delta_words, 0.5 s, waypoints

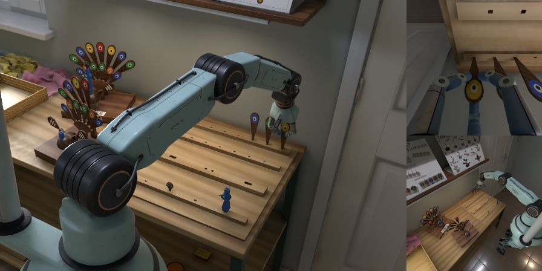R 306 813 1252, 17 93 32, -55 -18 82, 14, tips 0 -15 147, 14 8 147, -12 7 147. Base. Camera 919, 2 56 83, 100 -3 0

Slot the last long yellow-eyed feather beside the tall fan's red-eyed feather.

R down 9 close 14t500510500i493495500m502499500 B500500500
